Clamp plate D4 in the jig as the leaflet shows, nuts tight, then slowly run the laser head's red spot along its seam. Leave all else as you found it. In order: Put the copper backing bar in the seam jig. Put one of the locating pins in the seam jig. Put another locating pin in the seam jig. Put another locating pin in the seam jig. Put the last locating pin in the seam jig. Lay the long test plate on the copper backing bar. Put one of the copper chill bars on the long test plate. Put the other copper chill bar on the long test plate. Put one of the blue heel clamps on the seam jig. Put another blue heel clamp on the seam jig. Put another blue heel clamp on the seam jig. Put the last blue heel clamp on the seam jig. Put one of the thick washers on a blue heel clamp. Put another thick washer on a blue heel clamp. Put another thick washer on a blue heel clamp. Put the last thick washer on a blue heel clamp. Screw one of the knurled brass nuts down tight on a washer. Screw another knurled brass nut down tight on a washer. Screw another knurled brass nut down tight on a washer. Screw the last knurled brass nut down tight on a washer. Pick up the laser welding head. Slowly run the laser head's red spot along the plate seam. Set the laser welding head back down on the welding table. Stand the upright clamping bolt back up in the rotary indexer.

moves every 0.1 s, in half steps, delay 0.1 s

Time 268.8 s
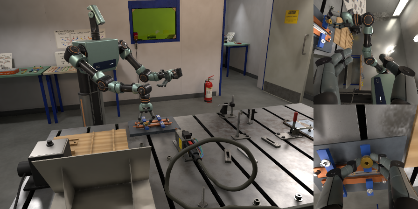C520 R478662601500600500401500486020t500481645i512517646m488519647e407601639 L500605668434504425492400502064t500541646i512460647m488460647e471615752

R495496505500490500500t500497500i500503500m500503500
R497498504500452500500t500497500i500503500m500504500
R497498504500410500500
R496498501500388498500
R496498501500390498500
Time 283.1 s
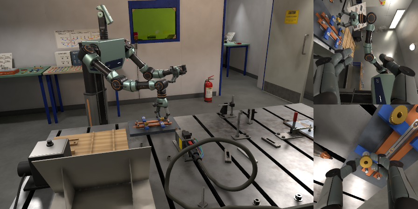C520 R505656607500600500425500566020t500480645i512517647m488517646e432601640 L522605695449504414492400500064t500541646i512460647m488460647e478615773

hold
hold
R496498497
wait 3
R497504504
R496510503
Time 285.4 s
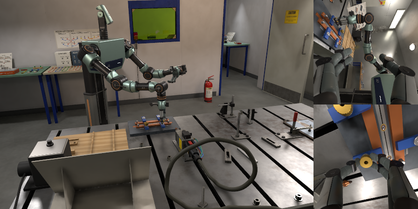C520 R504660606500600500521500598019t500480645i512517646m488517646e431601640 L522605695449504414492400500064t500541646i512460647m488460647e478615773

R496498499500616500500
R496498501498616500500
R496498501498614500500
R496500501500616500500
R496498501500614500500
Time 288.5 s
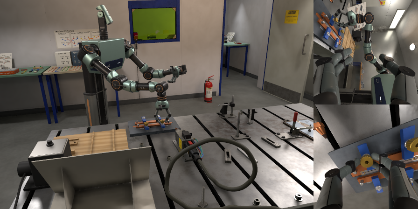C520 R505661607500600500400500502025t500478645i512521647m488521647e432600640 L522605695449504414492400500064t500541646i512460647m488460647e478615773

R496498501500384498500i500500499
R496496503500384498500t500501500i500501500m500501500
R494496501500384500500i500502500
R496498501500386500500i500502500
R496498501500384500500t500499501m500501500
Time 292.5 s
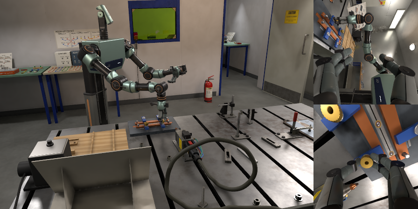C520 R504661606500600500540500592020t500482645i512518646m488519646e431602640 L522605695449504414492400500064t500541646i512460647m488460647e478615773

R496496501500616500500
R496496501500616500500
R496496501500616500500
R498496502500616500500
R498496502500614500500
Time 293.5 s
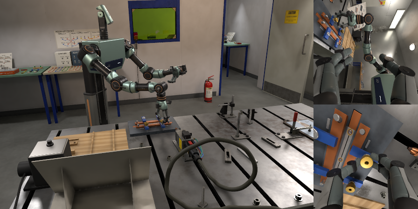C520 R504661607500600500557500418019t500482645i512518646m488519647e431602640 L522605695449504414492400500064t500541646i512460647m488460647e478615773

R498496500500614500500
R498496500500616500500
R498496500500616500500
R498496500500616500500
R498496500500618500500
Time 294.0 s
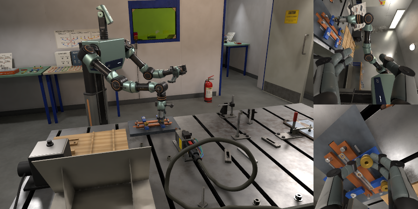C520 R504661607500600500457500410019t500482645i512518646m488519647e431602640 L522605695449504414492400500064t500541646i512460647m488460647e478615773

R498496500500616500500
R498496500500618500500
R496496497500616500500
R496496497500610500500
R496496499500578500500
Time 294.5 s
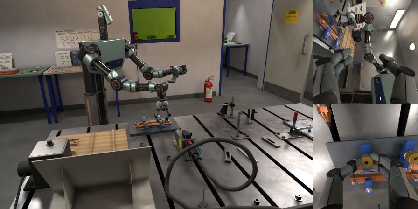C520 R505661607500600500400500494019t500482645i512518646m488519647e432601640 L522605695449504414492400500064t500541646i512460647m488460647e478615773

hold
R496496501500506500500
hold
hold
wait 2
Rt500514494i500489496m500488496
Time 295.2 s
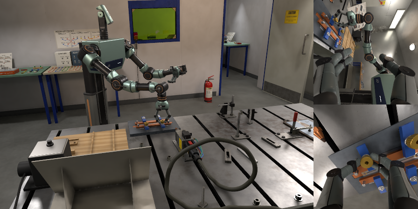C520 R505661606499600500402499518019t500482645i512518646m488519647e432601640 L522605695449504414492400500064t500541646i512460647m488460647e478615773

R496496501500498498500t500502499i500498499m500498499
Rt500499500i500501500m500501500
R498496500500490500500t500498500i500503500m500503500
R498498502500450500500t500497500i500504500m500504500
R498498502500408500500t500497500i500504500m500504500
R496498503500388500500m500503500
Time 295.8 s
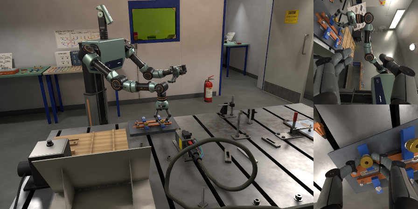C520 R505661606500600500400500502026t500478645i512521646m488521647e432601639 L522605695449504414492400500064t500541646i512460647m488460647e478615773

R496496501500386500500t500498500i500502500
R496498503500384500500
R496498501500386498500t500499500i500501500
R496498501500386498500t500499500
R494498501500384500500
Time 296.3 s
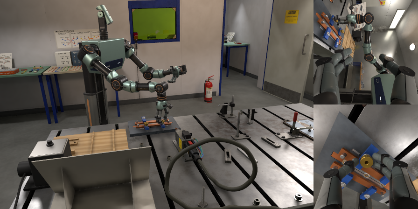C520 R504661607500600500448500415032t500475645i512524647m488524647e431601640 L522605695449504414492400500064t500541646i512460647m488460647e478615773

R494498501500386500500
R494498499500386500500
R494498499500386500500
R496498499500384500500
R496498499500386500500
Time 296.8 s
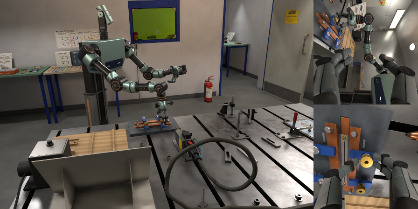C520 R504661607500600500549500413032t500475645i512524647m488524647e431602640 L522605695449504414492400500064t500541646i512460647m488460647e478615773

R496498497500382500500
R496498499500386500500
R496496499500384500500
R496498499500384500500
R498498498500384500500
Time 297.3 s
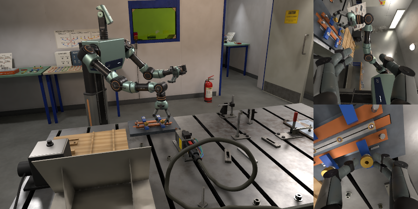C520 R503661607500600500600500500032t500475645i512524647m488524647e431602640 L522605695449504414492400500064t500541646i512460647m488460647e478615773

R498498498500386500500
R498496498500384500500
R498498500500386500500
R500498500500386500500
R500498500500386500500
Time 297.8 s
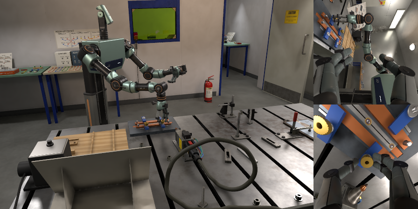C520 R504661606500600500548500588032t500475645i512524647m488524647e431602640 L522605695449504414492400500064t500541646i512460647m488460647e478615773

R498498502500386500500
R498498502500384500500
R500498502500384500500
R500496502500388500500
R498496502500422500500
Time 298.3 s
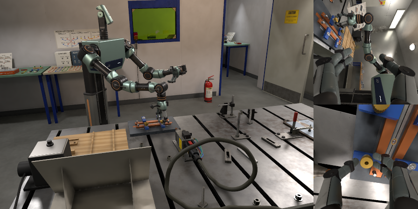C520 R504661606500600500457500590032t500475645i512524647m488524647e431601639 L522605695449504414492400500064t500541646i512460647m488460647e478615773

R498496500500468500500
R498498500
hold
R496498501t500502500i500498500m500497500
Rt500505500i500495500m500495500
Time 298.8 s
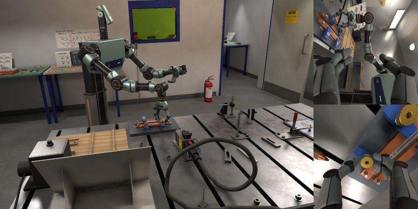C520 R505661606500600500422500562032t500475645i512524647m488524647e432601639 L522605695449504414492400500064t500541646i512460647m488460647e478615773

Rm500495500
R498498500500502500500t500505500i500495500m500495500
R498498500500506500500t500505500i500495500m500494500
R496496499500540500500t500502499i500498499m500497499
R496498499500584498500t500511496i500491497m500490496
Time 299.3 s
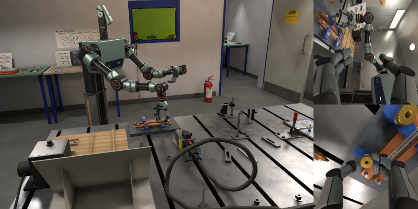C520 R505661606500600500423500564023t500480646i512520647m488520647e432601639 L522605695449504414492400500064t500541646i512460647m488460647e478615773

R496498499500610498500t500519491i500485494m500484493
R496498499500616500500t500524489i500482493m500481492
R494496499500614500500
R494496501500616500500i500482493m500481493
R496496501500616500500
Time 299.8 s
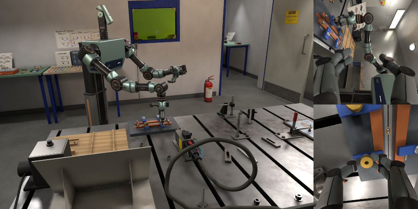C520 R504661606500600500505500600020t500482645i512518646m488519646e431601639 L522605695449504414492400500064t500541646i512460647m488460647e478615773

R496496501500616500500
R496496501500614500500
R496496501500616500500
R496496501500614500500
R496496501500614500500
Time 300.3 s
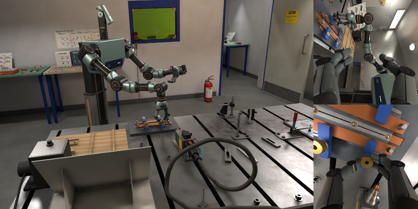C520 R504661606500600500590500544020t500482645i512518646m488518646e431602640 L522605695449504414492400500064t500541646i512460647m488460647e478615773

R498496502500616500500
R498496502500618500500
R498496502500618500500
R498496502500614500500
R498496502500616500500
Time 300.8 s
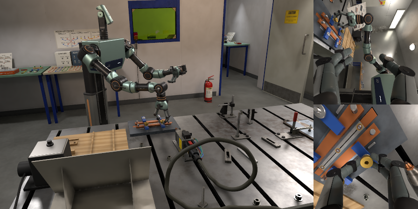C520 R504661607500600500583500444020t500482645i512518646m488518646e431602640 L522605695449504414492400500064t500541646i512460647m488460647e478615773

R498496502500614500500
R498496502500614500500
R500496500500614500500
R500496500500614500500
R498496500500614500500
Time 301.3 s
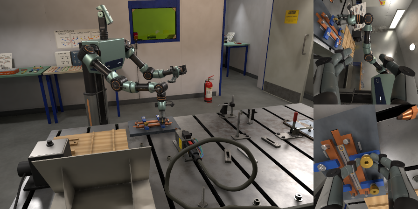C520 R504661607500600500491500400020t500482645i512518646m488518646e431602640 L522605695449504414492400500064t500541646i512460647m488460647e478615773

R498496500500616500500
R498496498500618500500
R498496498500614500500
R498496498500614500500
R496496497500614500500
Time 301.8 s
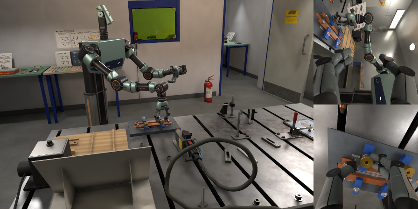C520 R505661607500600500409500460019t500482645i512518646m488518646e432601640 L522605695449504414492400500064t500541646i512460647m488460647e478615773

R496496499500588500500
R496496499498540500500
hold
hold
hold
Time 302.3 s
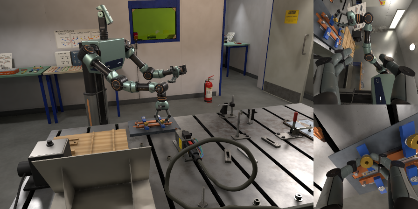C520 R505662607500600500402500518020t500482645i512518646m488518646e432601640 L522605695449504414492400500064t500541646i512460647m488460647e478615773

hold
hold
R496494501
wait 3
Rt500516493i500487495m500486495
Rt500505499i500496499m500496499
R496494499500498500500t500499500i500501500m500501500
R496494499500488498500t500498500i500502500m500502500
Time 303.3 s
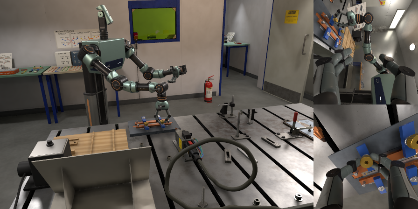C520 R505661607500600500402500518020t500481645i512518646m488518647e431601640 L522605695449504414492400500064t500541646i512460647m488460647e478615773

R496496501500450498500t500497500i500503500m500503500
R496498503500410500500t500497500i500504500m500503500
R496500503500388502500i500503500m500503500
R496500503500384500500
R496498501500386500500t500499500i500501500m500502500
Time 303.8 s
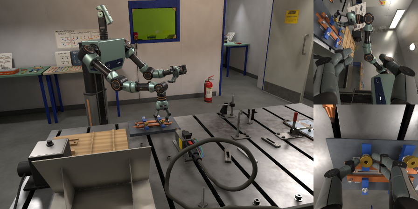C520 R504661607500600500407500463029t500477645i512523646m488523647e431601640 L522605695449504414492400500064t500541646i512460647m488460647e478615773

R496498501500384500500t500499500i500501500
R496498501500384500500t500499500
R496498501500386500500t500499500i500501500
R494498501500386500500t500499500
R494498501500384500500
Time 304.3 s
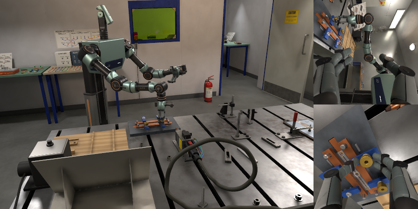C520 R504661607500600500477500403032t500475645i512524646m488524647e431602640 L522605695449504414492400500064t500541646i512460647m488460647e478615773

R496498499500386500500
R496496499500384500500
R496496499500386500500
R496498499500384500500
R496498497500386500500
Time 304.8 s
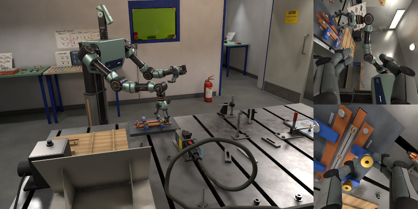C520 R504661607500600500574500432033t500475645i512524647m488524647e431603640 L522605695449504414492400500064t500541646i512460647m488460647e478615773

R496498497500382500500
R496498497500384500500
R498498498500384500500
R498496500500386500500
R498496500500386500500
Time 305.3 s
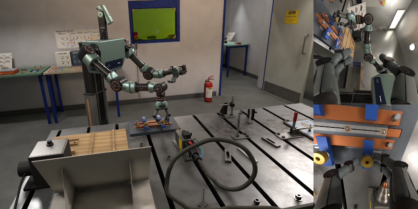C520 R503661606500600500591500541033t500475645i512524647m488524647e431602640 L522605695449504414492400500064t500541646i512460647m488460647e478615773

R498498500500382500500
R500498500500384500500
R498498500500384500500
R498498500500386500500
R498498502500386500500
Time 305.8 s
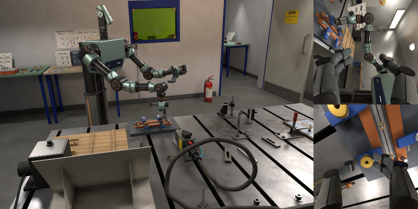C520 R504661606500600500508500600033t500475645i512524647m488524647e431602640 L522605695449504414492400500064t500541646i512460647m488460647e478615773

R500498502500386500500
R500498502500390500500
R498496502500422500500
hold
R498498502500494500500
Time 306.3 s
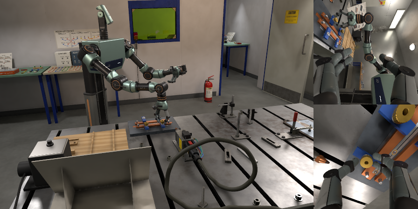C520 R504661606500600500426500568033t500475645i512524647m488524647e432601639 L522605695449504414492400500064t500541646i512460647m488460647e478615773

R498498500
hold
hold
hold
R496498501
R496500501
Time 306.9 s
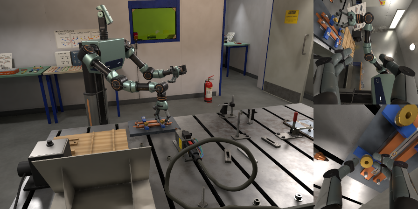C520 R504661606500600500422500562033t500475645i512524647m488524647e432601639 L522605695449504414492400500064t500541646i512460647m488460647e478615773

hold
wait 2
R500496500500500498500t500505500i500495500m500494500
R500496500500502498500
Rt500505500i500495500
R498498500500510500500t500505500i500495500
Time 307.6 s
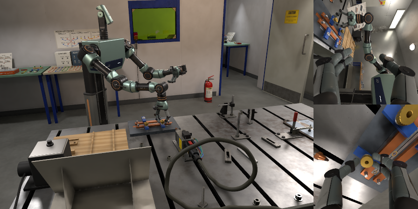C520 R505661606500600500422500563026t500478645i512522647m488521647e432601639 L522605695449504414492400500064t500541646i512460647m488460647e478615773

R498498500500548500500t500505500i500501500m500499499
R496498499500592500500t500504499i500496499m500495499
R496498499500612500500t500513495i500489496m500487496
R496498499500614500500t500521490i500481493m500480493
R496498501500614500500t500523489i500480493m500479492
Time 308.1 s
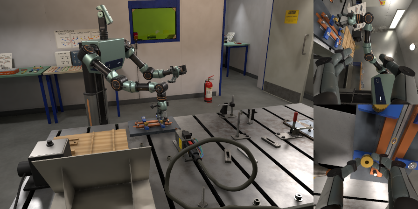C520 R504661606500600500468500595022t500481646i512520647m488520647e432601639 L522605695449504414492400500064t500541646i512460647m488460647e478615773

R496498501500616500500t500523489i500480493m500479492
R496496501500616500500
R496496501500616500500m500480492
R496498501500616498500
R496498503500618498500
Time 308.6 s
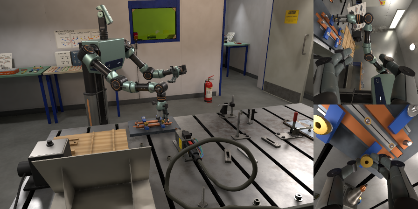C520 R504661606500600500566500575019t500482645i512519646m488518647e431601639 L522605695449504414492400500064t500541646i512460647m488460647e478615773

R497496504500616500500
R497498504500614500500
R499498504500614500500
R499496504500616500500
R500496502500616500500
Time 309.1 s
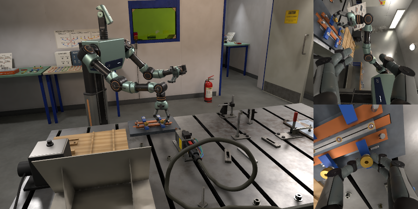C520 R504661607500600500598500479019t500482645i512518646m488518647e431602640 L522605695449504414492400500064t500541646i512460647m488460647e478615773

R500498502500616498500
R500498502500614498500
R500496502500616500500
R502498500500614500500
R502498500500618500500
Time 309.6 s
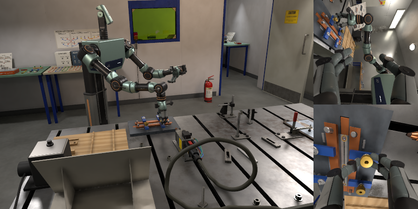C520 R504661607500600500530500404019t500482645i512518646m488518647e431602640 L521605695449504414492400500064t500541646i512460647m488460647e478615773

R500496500500618498500
R500498500500616498500
R500498498500614500500
R500496498500616500500
R500498498500614500500
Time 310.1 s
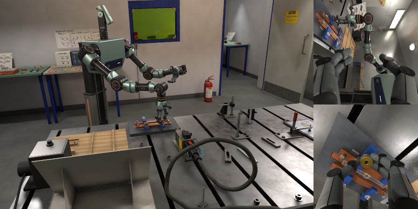C520 R504662607500600500430500428019t500482645i512518646m488518647e431601640 L522605695449504414492400500064t500541646i512460647m488460647e478615773

R500498498500614498500
R498496498500610498500
R498498498500578500500
R498498498500532500500
hold
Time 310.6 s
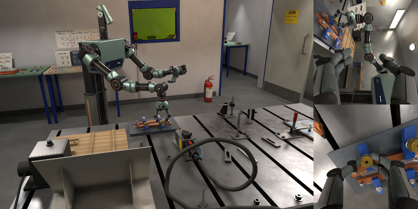C520 R505662607500600500401500515019t500482645i512518647m488518647e432601640 L522605695449504414492400500064t500541646i512460647m488460647e478615773

hold
Rt500515494i500488496m500488496
R498496500500496500500t500503499i500498499m500498499
Rt500499500i500501500m500501500
R498498500500490498500t500497500i500502500m500502500
R498498500500452498500t500496500i500503500m500503500
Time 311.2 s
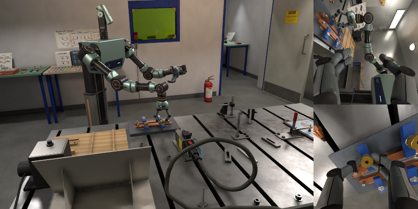C520 R505661607500600500401500517021t500481645i512520647m488519647e432600639 L522605695449504414492400500064t500541646i512460647m488460647e478615773

R496498501498412500500t500495500i500504500m500505500
R496498501498392500500m500504499
R496498503500384500500t500497500
R496498501500386500500
R496498501500386500500m500499500
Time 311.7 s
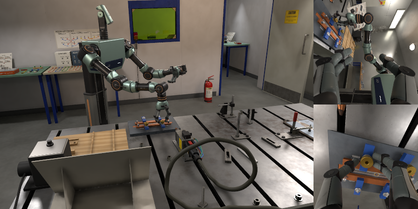C520 R505661607500600500417500445032t500475646i512525647m488525647e432601640 L522605695449504414492400500064t500541646i512460647m488460647e478615773

R494498501500384500500m500499500
R494498503500384500500i500499499
R494498501500386500500
R496498501500384500500
R496498499500382500500
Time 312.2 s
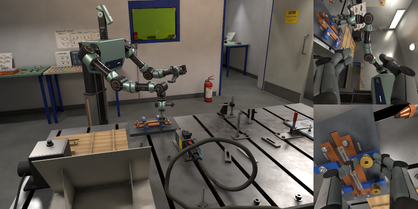C520 R504661607500600500496500400033t500474646i512524647m488524646e431602640 L522605695449504414492400500064t500541646i512460647m488460647e478615773

R494498499500382500500
R494498499500384500500
R496498499500386500500
R496498497500386500500
R496498497500384500500
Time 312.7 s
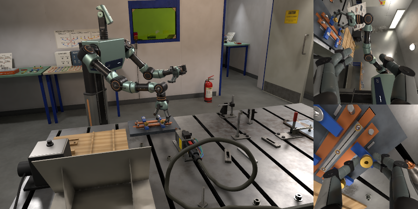C520 R504661607500600500591500458033t500474646i512524646m488524646e431602640 L522605695449504414492400500064t500541646i512460647m488460647e478615773

R496498499500384500500
R498498500500386500500
R498498498500384500500
R498496498500384498500
R498496500500382498500
